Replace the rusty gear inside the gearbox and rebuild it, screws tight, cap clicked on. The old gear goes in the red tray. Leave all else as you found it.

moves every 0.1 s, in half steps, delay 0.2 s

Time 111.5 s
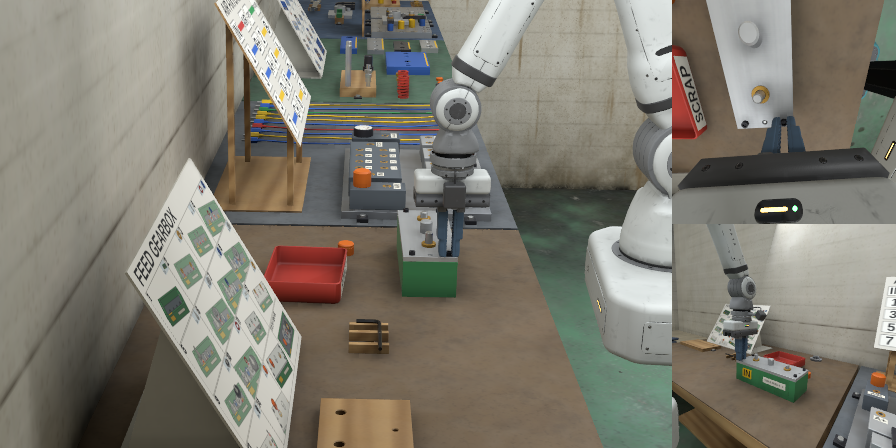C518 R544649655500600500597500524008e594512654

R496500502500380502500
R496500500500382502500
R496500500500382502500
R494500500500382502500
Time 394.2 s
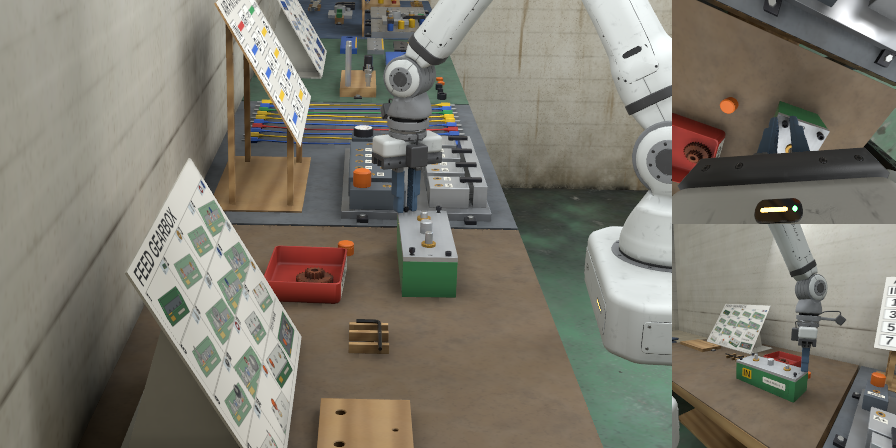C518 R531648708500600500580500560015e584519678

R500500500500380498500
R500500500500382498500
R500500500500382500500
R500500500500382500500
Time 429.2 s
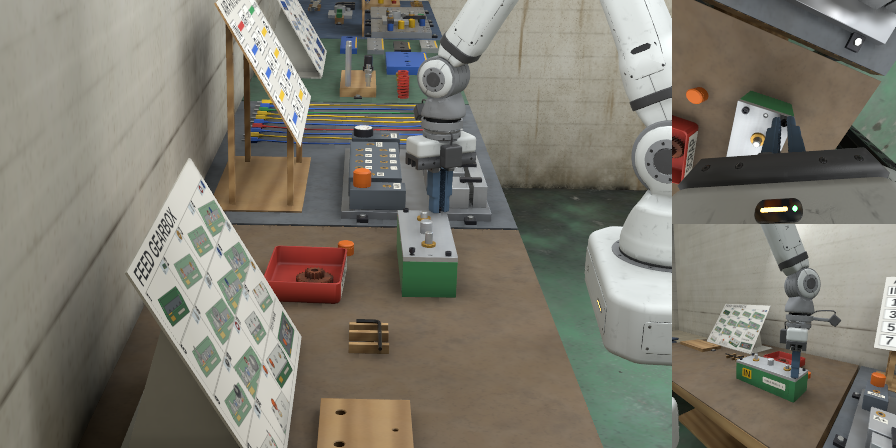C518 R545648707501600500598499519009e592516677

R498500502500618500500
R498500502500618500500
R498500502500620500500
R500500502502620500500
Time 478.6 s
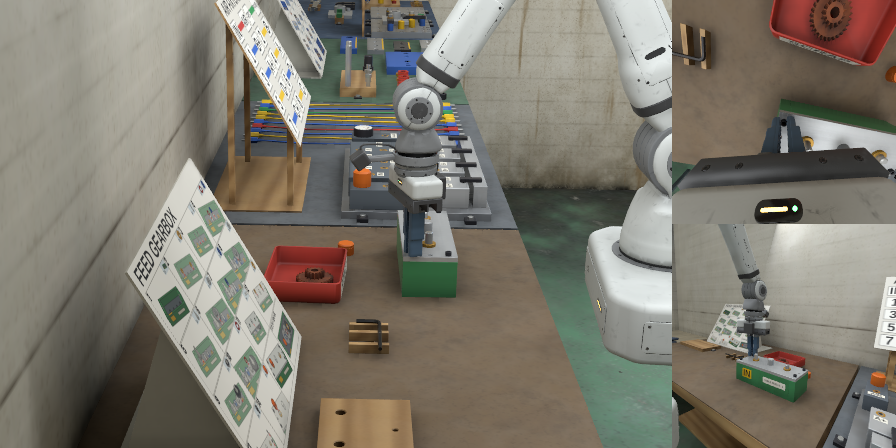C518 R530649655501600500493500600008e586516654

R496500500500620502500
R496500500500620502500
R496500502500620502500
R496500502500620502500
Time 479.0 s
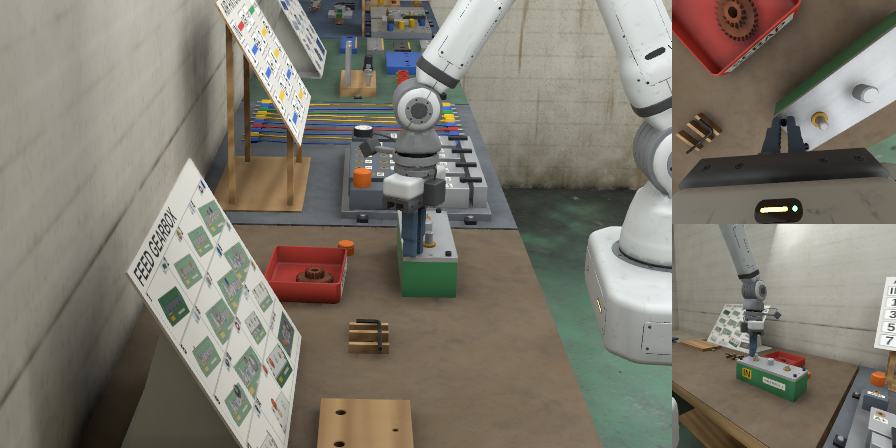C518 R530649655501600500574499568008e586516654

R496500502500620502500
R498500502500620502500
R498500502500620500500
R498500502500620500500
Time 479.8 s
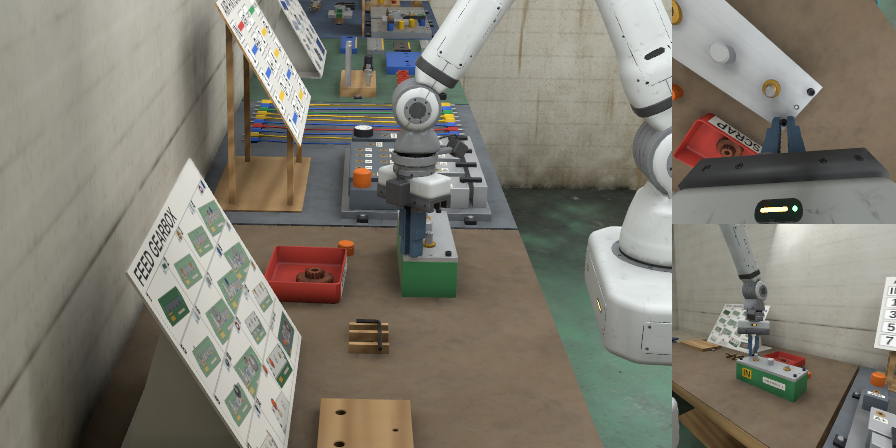C518 R530649655500600499549499413008e585516655

hold
R500500500500504500500
hold
R500500500500492500510
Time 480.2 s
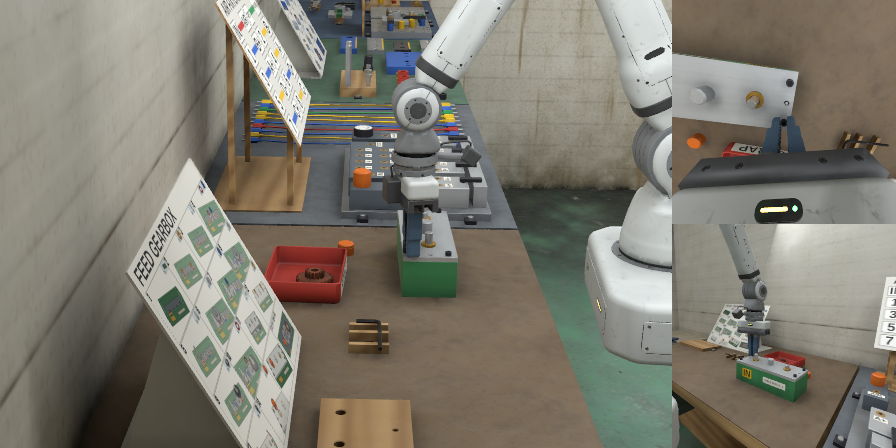C518 R530649655500600500520500402008e585516655

R500500500500450500507
R500500500500406500500
R500500500500386500500
R500498500500382500500
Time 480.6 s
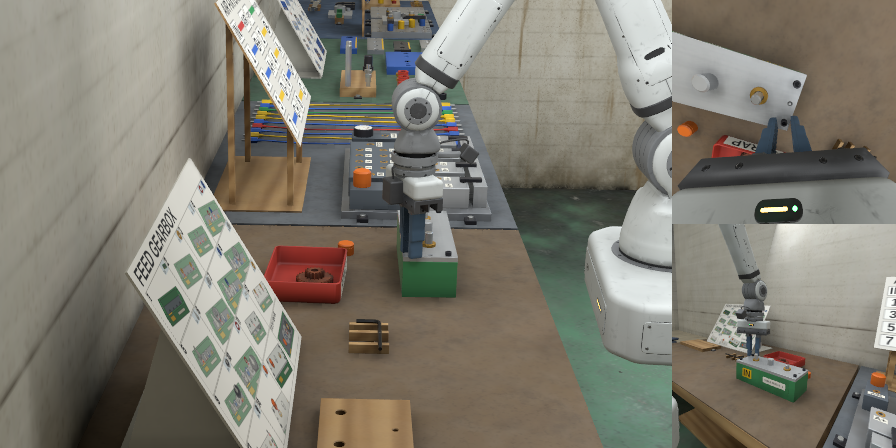C518 R530649655500600500554500416015e585516655

R500498500500380500500
R500500500500380500500
R502500500500382500500
R502500500500382500500
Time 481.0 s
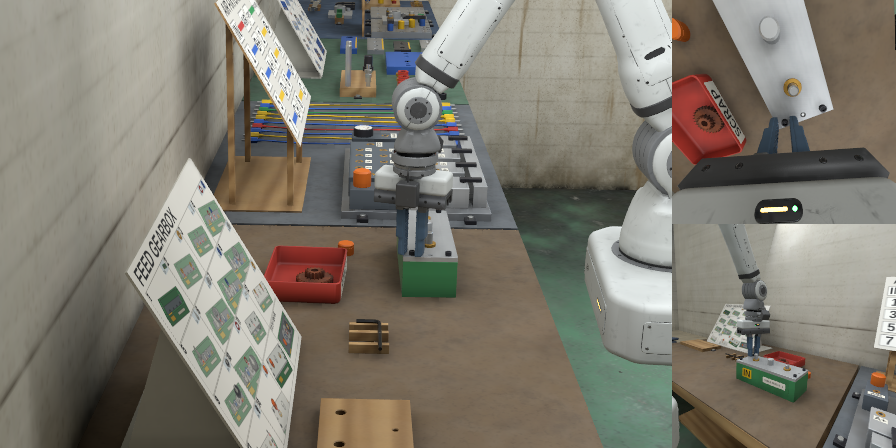C518 R530649655500600500599500490015e586516654

R500500500500382500500
R500500500500382498500
R500500500500380498500
R500500500500380500500
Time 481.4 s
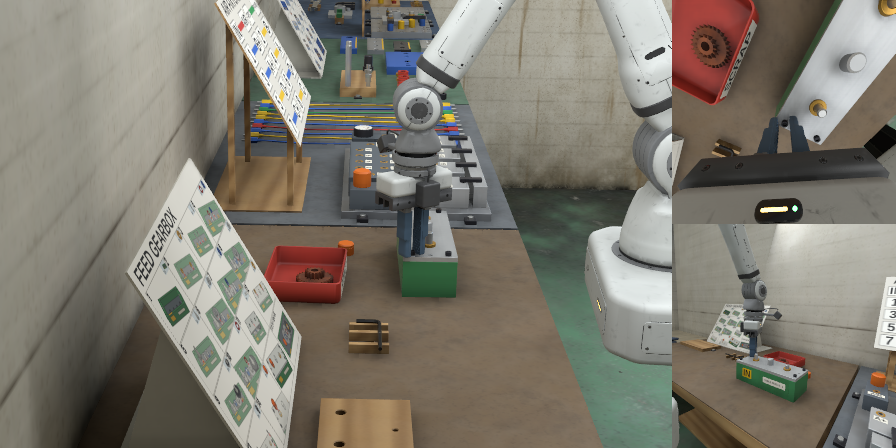C518 R530649655500600500571500571015e585516655

R500500500500382500500
R500498500500382500500
R500498500500382500500
R500500500500382500500
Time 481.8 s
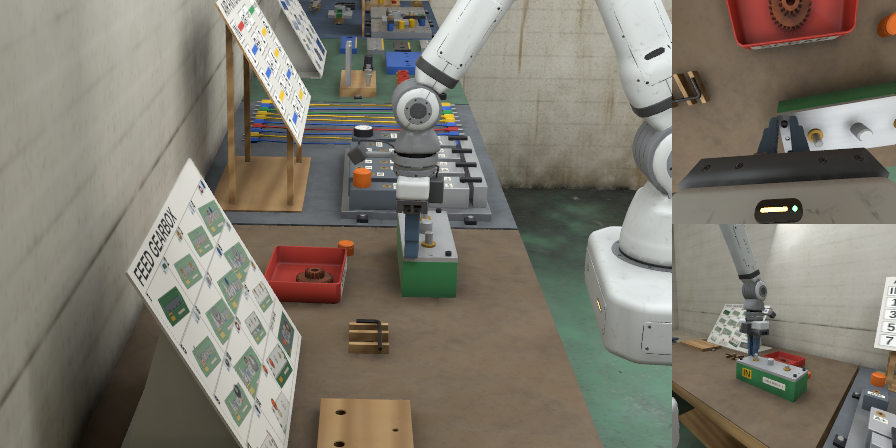C518 R530649655500600500488500599015e585516655

R500500500500380500500
R500500500500380500500
R500500500500382500500
R500500500500382500500
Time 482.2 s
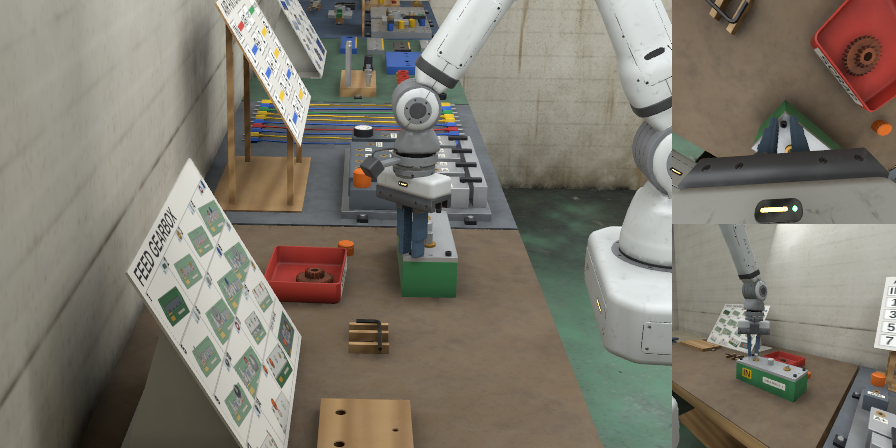C518 R530649655500600500415500553015e585516655

R500500500500382500500
R500500500500382500500
R500498500500380500500
R500498500500380502500
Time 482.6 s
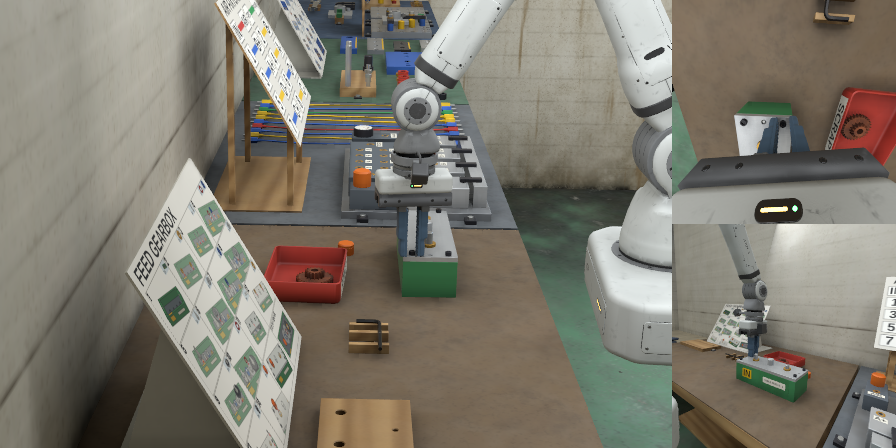C518 R530649655500600500406500467015e585516654

R500500500500382502500
R502500502500398500484
R500500500500480498500
R500500500500570500500
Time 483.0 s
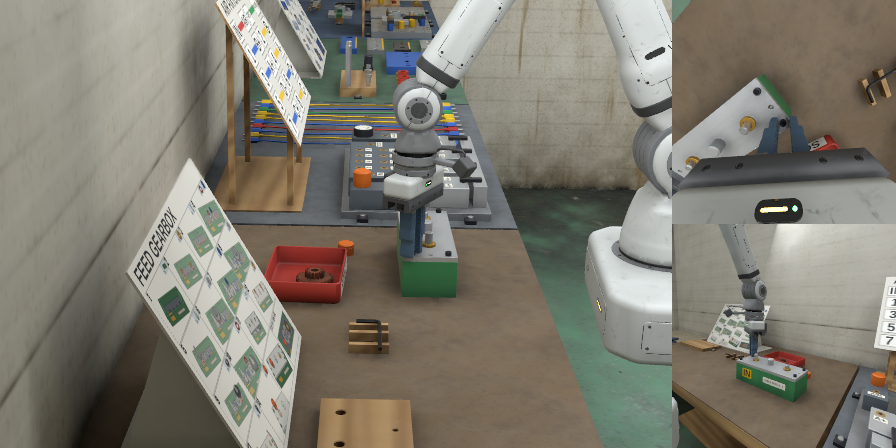C518 R530649655500600500463500407015e586516655

R500500500500612500500
R500500498500620500500
R500500498500620500500
R498500498500620500500
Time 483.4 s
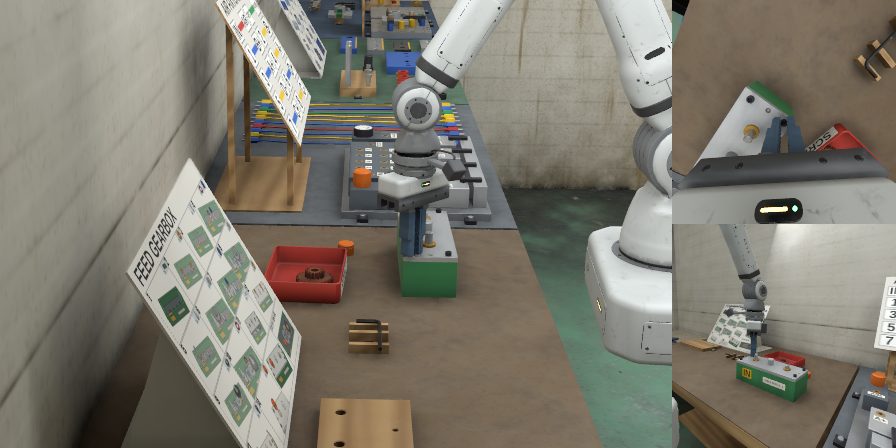C518 R530649656500600500413500451009e585516655

R498500498500620502500
R498500498500620502500
R498500498500620500500
R498500498500620500500
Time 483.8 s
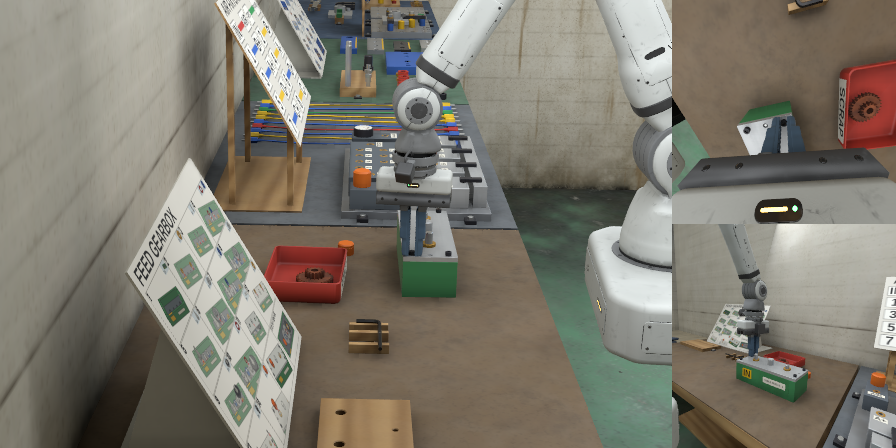C518 R530649656500600500407500537009e586516655

R496500498500620502500
R496500498500620502500
R496500498500620502500
R496500500500620502500
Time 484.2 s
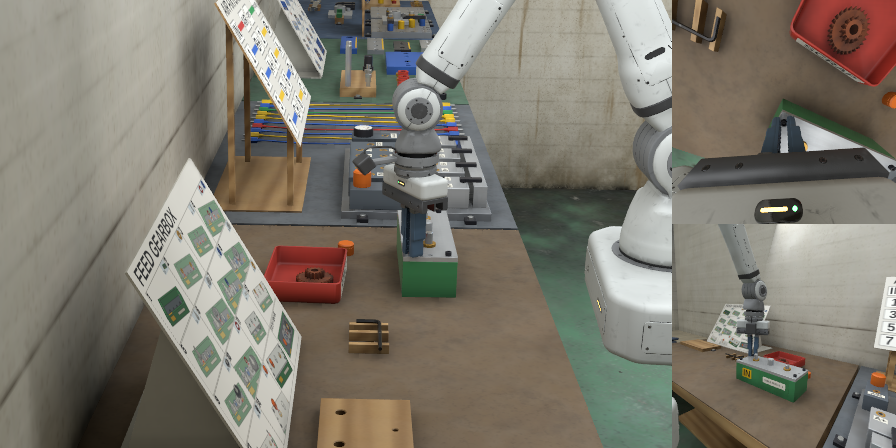C518 R530649655501600501471500596009e585516654

R496500500500620502500
R496500500500620502500
R496500500500620502500
R496500500500620502500
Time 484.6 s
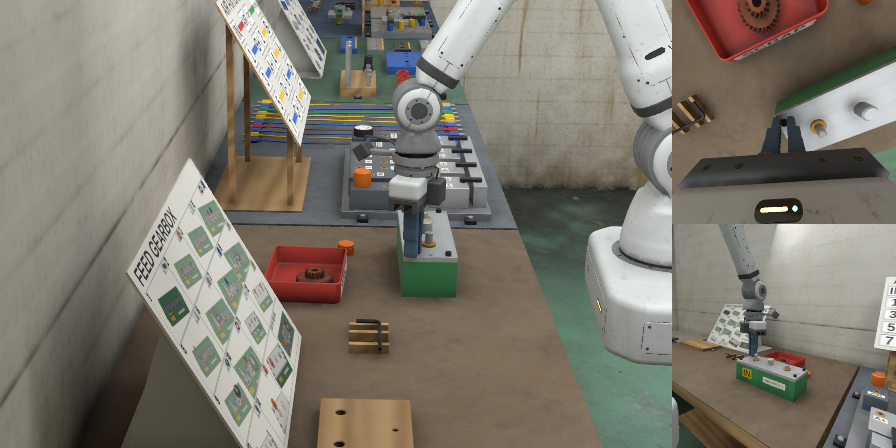C518 R530649655501600500557499582009e585516654

R496500502500620502500
R496500502500620502500
R498500502500620502500
R498500502500620502500
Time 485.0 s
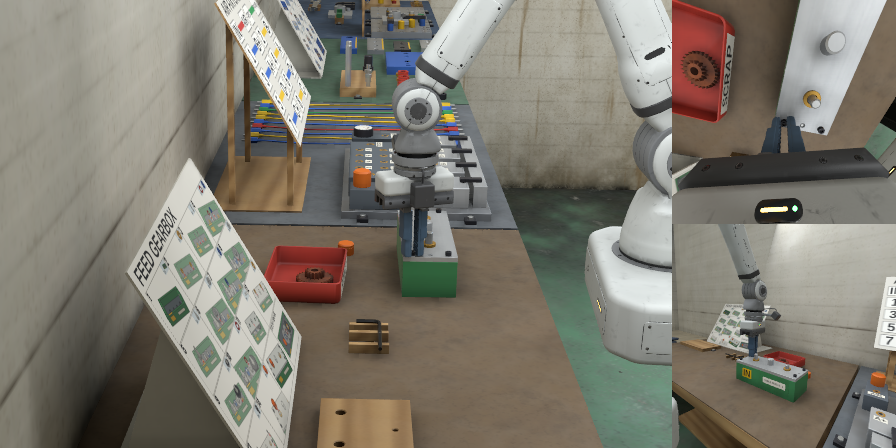C518 R530649655501600500600499507009e585516655

R498500502500620500500
R498500500500620500500
R498500500500620500500
R498500500500610502500
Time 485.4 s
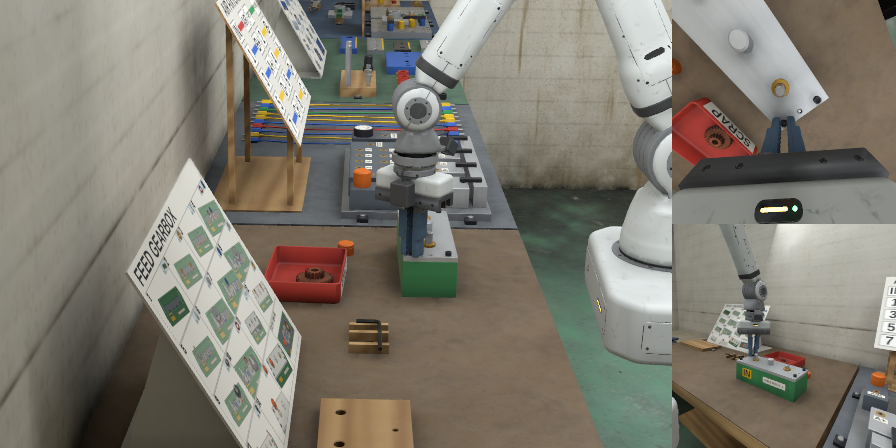C518 R530649655501600500567499426008e585516655

R498500500502570500500
hold
R500500500500504500500
hold
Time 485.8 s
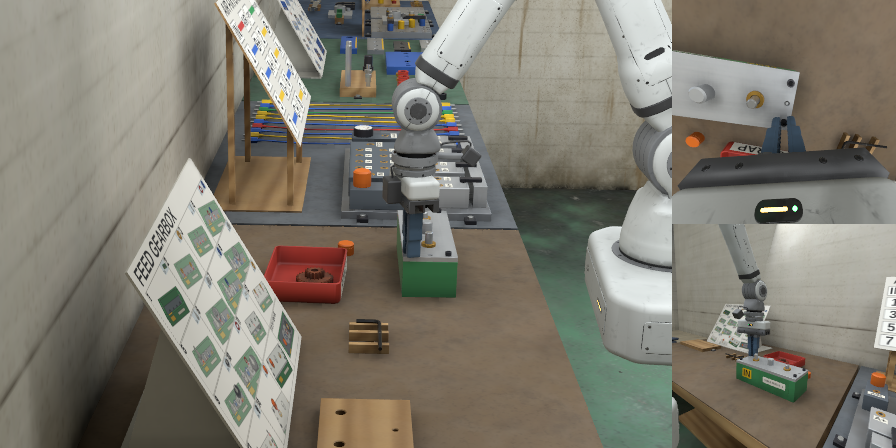C518 R530649655501600500521500402009e585516654

R500500500500500500512
hold
hold
hold
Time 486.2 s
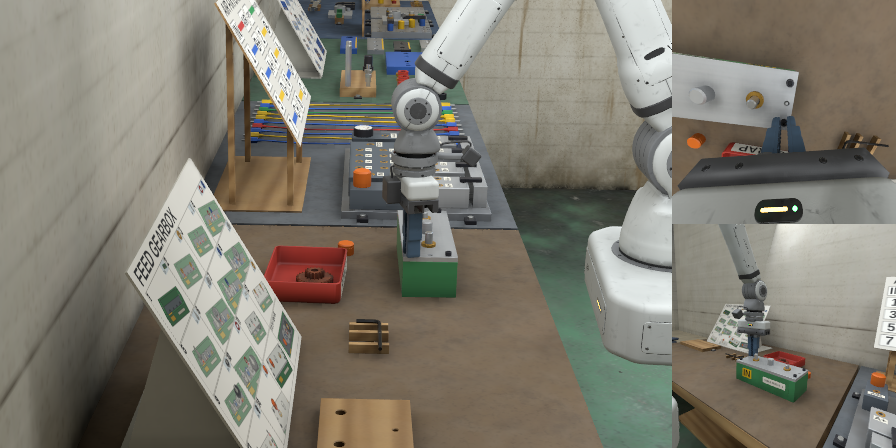C518 R530649655500600500521500402009e585516654

hold
hold
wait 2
R500488500
R500476500
